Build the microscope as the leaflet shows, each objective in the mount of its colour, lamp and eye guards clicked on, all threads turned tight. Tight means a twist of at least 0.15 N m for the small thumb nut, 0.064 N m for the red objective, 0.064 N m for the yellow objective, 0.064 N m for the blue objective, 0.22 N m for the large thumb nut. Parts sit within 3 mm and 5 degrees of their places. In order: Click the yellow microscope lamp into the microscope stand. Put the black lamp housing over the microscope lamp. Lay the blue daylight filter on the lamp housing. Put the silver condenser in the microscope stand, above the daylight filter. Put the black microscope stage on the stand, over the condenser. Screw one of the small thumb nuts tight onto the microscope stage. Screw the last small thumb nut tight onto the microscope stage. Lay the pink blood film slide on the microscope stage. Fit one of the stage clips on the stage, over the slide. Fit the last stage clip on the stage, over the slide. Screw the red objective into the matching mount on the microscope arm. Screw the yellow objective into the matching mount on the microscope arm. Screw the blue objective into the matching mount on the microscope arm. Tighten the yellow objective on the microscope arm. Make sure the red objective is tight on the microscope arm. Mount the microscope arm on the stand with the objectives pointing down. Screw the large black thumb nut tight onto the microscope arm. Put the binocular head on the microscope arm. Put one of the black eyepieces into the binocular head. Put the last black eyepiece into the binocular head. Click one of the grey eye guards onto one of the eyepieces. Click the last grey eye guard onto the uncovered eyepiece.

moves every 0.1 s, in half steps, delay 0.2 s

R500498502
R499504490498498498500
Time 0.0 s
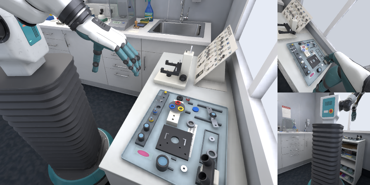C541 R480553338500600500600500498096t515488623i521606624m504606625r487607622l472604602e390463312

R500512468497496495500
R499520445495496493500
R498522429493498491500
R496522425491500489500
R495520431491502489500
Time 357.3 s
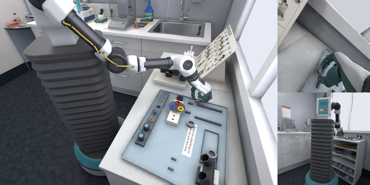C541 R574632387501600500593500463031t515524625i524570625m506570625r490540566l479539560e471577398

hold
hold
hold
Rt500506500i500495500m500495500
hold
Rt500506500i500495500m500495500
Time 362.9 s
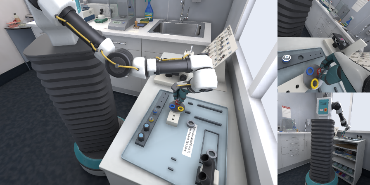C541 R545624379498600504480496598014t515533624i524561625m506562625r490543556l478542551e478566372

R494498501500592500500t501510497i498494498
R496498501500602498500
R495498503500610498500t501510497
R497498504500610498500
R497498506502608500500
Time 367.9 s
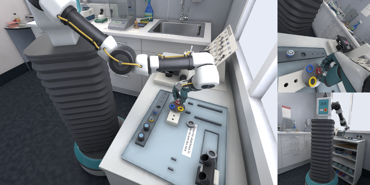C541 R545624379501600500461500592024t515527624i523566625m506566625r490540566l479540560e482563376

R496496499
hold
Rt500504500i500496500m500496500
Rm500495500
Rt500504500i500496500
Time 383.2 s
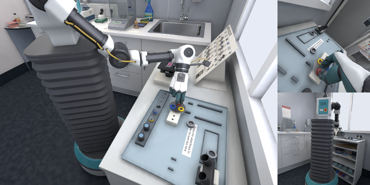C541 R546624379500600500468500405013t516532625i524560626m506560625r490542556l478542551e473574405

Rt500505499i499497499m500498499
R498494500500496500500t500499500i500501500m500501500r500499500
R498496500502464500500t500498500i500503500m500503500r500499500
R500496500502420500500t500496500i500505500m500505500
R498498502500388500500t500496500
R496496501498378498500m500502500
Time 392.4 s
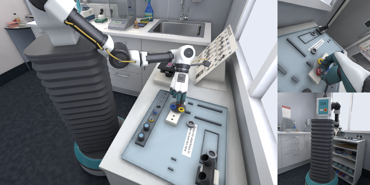C541 R546625378500600500469500405011t510534623i525560626m506559624r490541557l479541552e473574405

Ri497487495m500495498r499501499
Rm500498499
Rt510519493i496485494r500501499
R500494502
hold
hold
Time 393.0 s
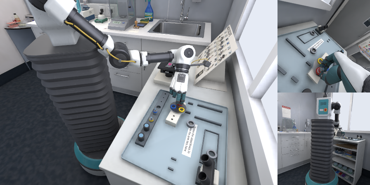C541 R546625378500600500469500405010t513534624i524562626m506556623r490543556l478542551e473574405

hold
Rt505510498i499492498m500499500
R498494502500502500500t499500500i500499500m500499500
Rt500498500i500502500m500502500
R498490502t500496500i499504500m500504500
R498474502t501491500i499508499m500511500r500499502l500499501
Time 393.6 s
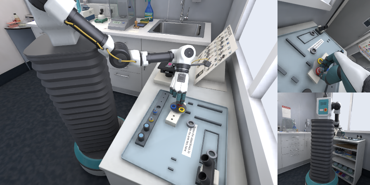C541 R546624378500600500468500405013t512533624i524564626m506557624r490543556l478542551e474574405

R498454502500498500500t502492500m500511501r500497503l501498505
R502440498500496500500i500503499r500498506l500499503
R507436493500490500500m501504501r500499504l500498505
R517456480500478500500l500499504
R520482468500466500500r500500502
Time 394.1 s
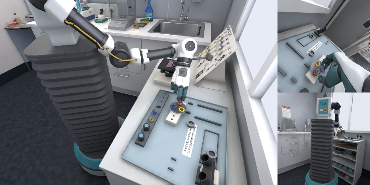C541 R547613378500600500471500404031t514524624i523570625m506569624r490540561l478540555e474573404

R508498455500456500500r500500502
R491502446500448500500r500500502l501500501
R464502441500444500500r500500502l501500501
R441504442500442498500r500500502
R422508447500440498500r500500502
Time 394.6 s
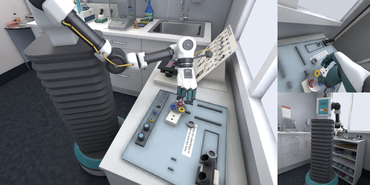C541 R547612366499600501510501401031t514524624i523570625m507570625r490540564l479539559e466580395

R409512453498442500500
R402518465498442500500
R402522479500446500500
R410522494500452500500
R423524504500458500500
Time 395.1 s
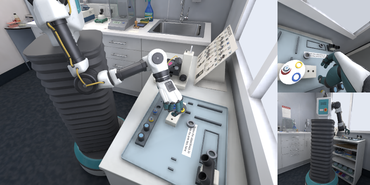C541 R525617355499600500558500418031t514524624i523570625m507570625r490540566l479539559e433590373

R442522510500466500500
R456520512500474500500
R470514512500482500500
R483510510502488500500
R493504505
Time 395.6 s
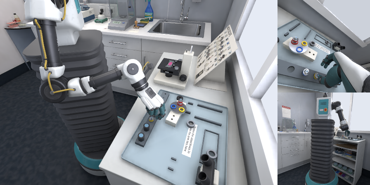C541 R510623356500600499578500438031t514524624i523570625m507570625r490540566l479539559e412587362

R498500502500498500500
hold
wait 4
R502500502
hold
hold
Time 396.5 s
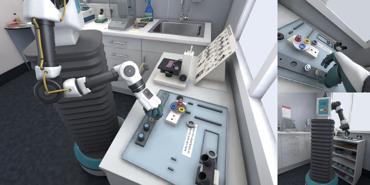C541 R509623356500600500580500440031t514524624i523570625m507570625r490540566l479539559e410586361

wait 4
R499508504
R499520504
R497530504
R500532502
R500526502
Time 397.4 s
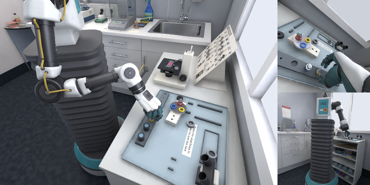C541 R509627357500600500580500440031t514524624i523570625m507570625r490540566l479539559e409587363

R502518502
R500510502
hold
R500498502
hold
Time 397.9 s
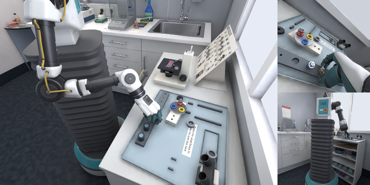C541 R509632357500600500580500440031t514524624i523570625m507570625r490540566l479539559e409588365

hold
Rt501504500i500497500m500496500
hold
Ri500497500m500496500
Rt500503500i500497500m500496500
Ri500497500m500496500
Rt500503500i500497500m500496500
Rt500503500i500496500m500496500
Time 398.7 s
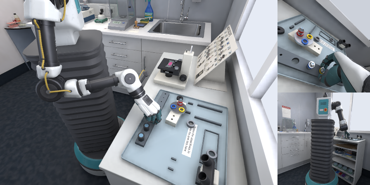C541 R509632357500600500580500440022t515529624i523566625m507564625r490540566l479539559e409588365

Rm500496500
Rt500498500i500496500m500501500
Ri500496500
Ri500498500
Rt500505499i500500499m500497499
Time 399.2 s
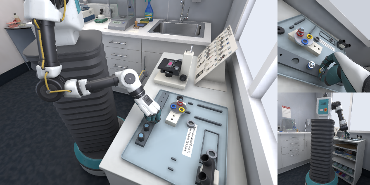C541 R509632357500600500580500440018t515529624i524561625m507562625r490540566l479539559e409588365

Rt501510498i499498499m499494499r500500497l500500498
Rt501508499
R500492502t500505499m500497499r500500497l501500497
R502484502t500505499i500497499m500497499r500500497
R502466502500498500500t500506499i500496499r500500497l501501498
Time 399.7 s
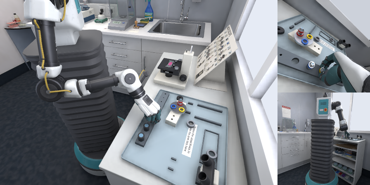C541 R509632357500600500580500440015t516531624i523561625m506560625r490540563l479539558e409588365

R504446503t500507498m500496498r500500497l500500498
R506444503500490500500t500508498i499496499r500500497l500500498
R513462506500478500500t500509498i499495499m500495498l500500498
R519480509500462500500t500510497r500501498l500501498
R527486510500450500500t500511497i499495498m500494498r500501498l500501498
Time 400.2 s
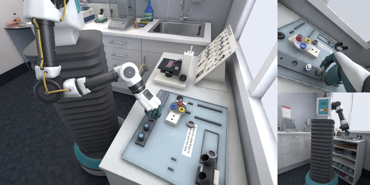C541 R510623357500600500583500444014t515531624i524561625m506560625r490540559l479540554e410585358

R531486510500442500500
R535486511500440500500r499501499l500501499
R535488513500438500500r499501499l500501499
R535486513500438500500
R535486513502438500500
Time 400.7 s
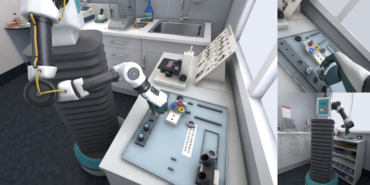C541 R517620359500600500599500488014t515532624i524560625m506560625r490541557l478541552e415576343

R535486511502438500500r500502499
R535486511500438498500
R535486511500438498500
R535486513500438500500
R533486511500438500500
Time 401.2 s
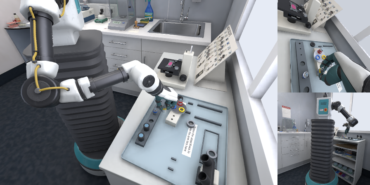C541 R526617361500600500591500541014t515531624i524560625m506560625r490543556l478542551e427569335

R535486513500438500500
R535486513500436500500
R533486512500436500500
R533486511500438500500
R533486511500438500500
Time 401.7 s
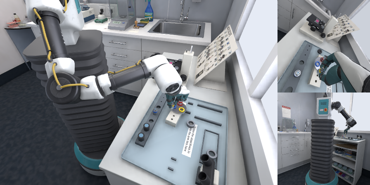C541 R534614364500600500556500583014t515531624i524560625m506560625r490543556l478542551e446571343

R533484512500438500500
R531484512500440500500
R529486512500446500500
R523490509500454500500
R517492506498462498500
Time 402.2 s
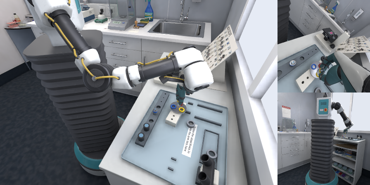C541 R543612366500600500506500600014t515531624i524560625m506560625r490543556l478542551e470567358

R509506505498472498500
R503532505498484500500
R500546502
R498538502
R496522501
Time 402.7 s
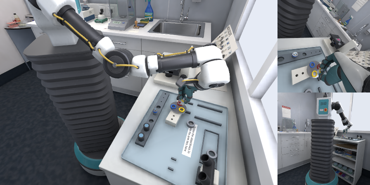C541 R547616367500600500480500598014t515531624i524560625m506560625r490543556l478542551e480561367

hold
hold
R498496502
hold
hold
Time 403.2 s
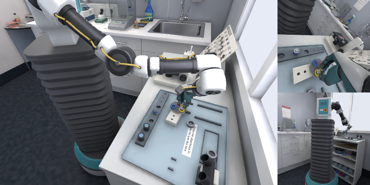C541 R547620367500600500480500598014t515531624i524560625m506560625r490543556l478542551e481562368

hold
hold
R496494501
R494492501
hold
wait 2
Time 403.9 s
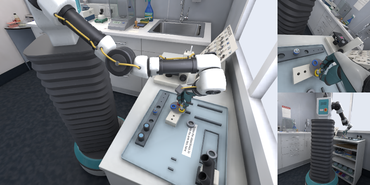C541 R547620367500600500480500598014t515531624i524560625m506560625r490543556l478542551e480562367

R498498502502500498500
R498500502503500496500
R496506501
R496510501
hold
hold
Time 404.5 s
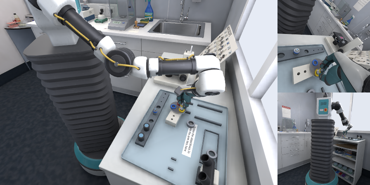C541 R547621367502600501480499598014t515531624i524560625m506560625r490543556l478542551e480562367

hold
R498500502498534500500
R498500502498568500500i500496499m499493497
R496498501500590500500
R496498501502598498500
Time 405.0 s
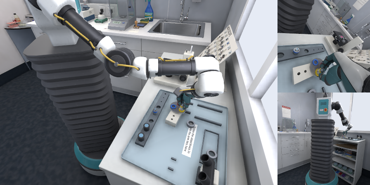C541 R547622367502600500495500600014t515532624i524561625m506559625r490543556l478542551e473567363

R498498502502602498500
R497498504500606500500
R497498504500606500500
R499498504500606498500
R499498504500606498500
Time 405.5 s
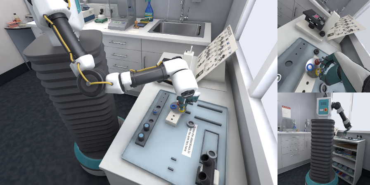C541 R547622367501600499572501569013t514532624i524561625m506559625r490543556l478542551e450579356

R500498502500608498500
R500498502498610500500
R500498502498612500500
R500498502498614500500
R500498502498616500500
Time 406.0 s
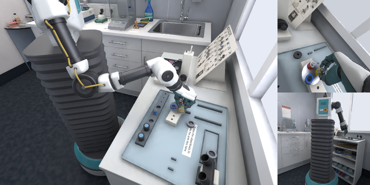C541 R546622367500600499599500483013t514532624i524561625m506559625r490543556l478542551e444588376

R500498502498616502500
R500498502498616502500
R500498502498618500500
R500498500498618500500
R500498500500616502500t502511497i498496499
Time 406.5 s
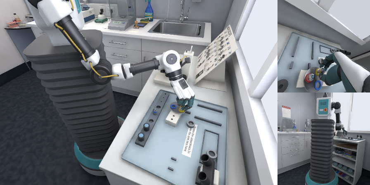C541 R546622367498600500539501408013t514532624i524560625m506559625r490543556l478542551e460584394

R498498500500612502500
R498496500500608502500
R498496502498584502500
R496496501498546502500
R496496501
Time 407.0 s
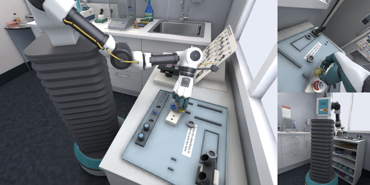C541 R547622367499600502446501416013t514532624i523561625m505559625r490543556l478542551e483566397

hold
hold
R498496500500498498500t501505499i500498500m500497499
R498496502499492496500t499500500i500499500m500501500
R498498502499458496500t500498500i500502500m500502500
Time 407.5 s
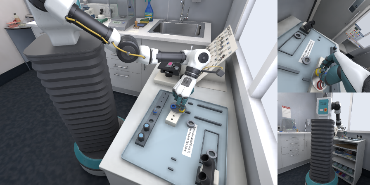C541 R547622367498600501436500423013t515532624i523561625m505559625r490543556l478542551e484564397

R500498502498420498500t500496500i500504500m500504500
R498498502500394500500
R498496502500382500500
R496496501500376500500t500500499m500502500
R496496501498374498500t500501500i500501500m500503500r500499502l500500503
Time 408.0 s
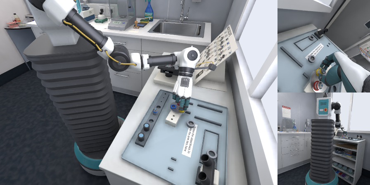C541 R547622367500600501489501401022t514527624i523564625m505563625r490543556l478542551e466580396

R498496502498374498500m501503500r500498506l500499503
R498496502500374498500r500498504l501498506
R500496502500378498500r500498506l500499503
R500498502500380498500r500499505l500500503
R500498502502384500500l500500502
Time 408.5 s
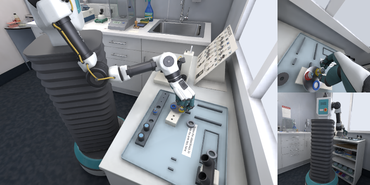C541 R546622367500600500584500445023t514528624i524565625m506566625r490541561l478540556e446589380

R500496502502390500500
R500496502502394500500r500500501
R500496502502396500500r500500501l501500501
R500496502502398500500
R500496500502398500500l500499501
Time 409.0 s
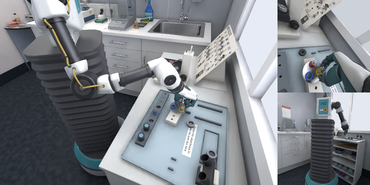C541 R546622367500600499592500539023t514528624i524566625m506566625r490540565l478540558e447581358

R500496500502396500500l500499501
R500494502504398503500
R500494502502404502500
R500494502502412500500
R497494504500422500500
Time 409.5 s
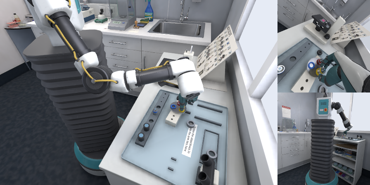C541 R547622367500600500527500596023t514528624i524566625m506566625r490540566l478539560e468570360

R497494506500450500500
hold
hold
R492498501m500503501
R494498501m501504501
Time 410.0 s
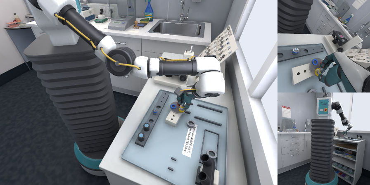C541 R547622367500600501483499599022t514528624i524566625m506564624r490540566l478539560e480562367

Rt501505500i500495500m500497501
R494498501
Rt500505500i500494500m500496500
R494498501t500499500i500494500m500495500
R498498502500518500500t500501500i500498500m500499500
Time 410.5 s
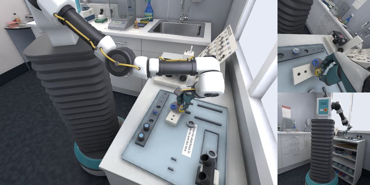C541 R546622367500600501483499599017t515531625i524562626m506562625r490540566l479539560e480562367

R498498500500550500500t501506498i500498499m500498499r500500499l500500499
R496498497498576500500t501512497i499498498m500497498r500500497l501500498
R496496499500590500500t501514496i499495498m500495497l501500497
R496496501500600500500t502511497i499494498m500494497r500500497
R498496502500604498500m500493497r500500497l501500497
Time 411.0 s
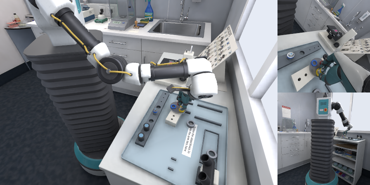C541 R546623367500600500520500598014t514533624i524560625m506562626r490540564l479539558e465571359

R497496504500604498500r500500497
R498494502500602498500r500500497l500501498
R498496502500604500500r500500497l500500498
R500496502498606500500
R500494502498606498500i498493498r500501497l500501498
